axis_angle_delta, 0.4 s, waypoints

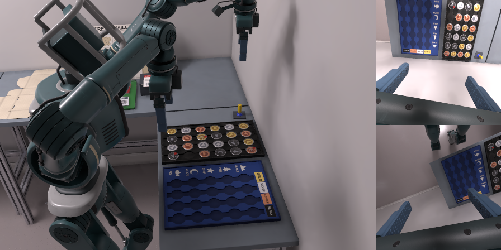R 317 -152 518, 0 0 -100, 0 100 0, 110. L 519 210 518, 0 0 -100, 0 100 0, 110. Base. Camera 454 -906 1059, -9 79 -61, 100 8 -4

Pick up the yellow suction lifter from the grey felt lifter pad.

right position: 0.0 0.0 0.0
left position: 0.0 0.0 0.0
base: 1.9 -0.1 0.0
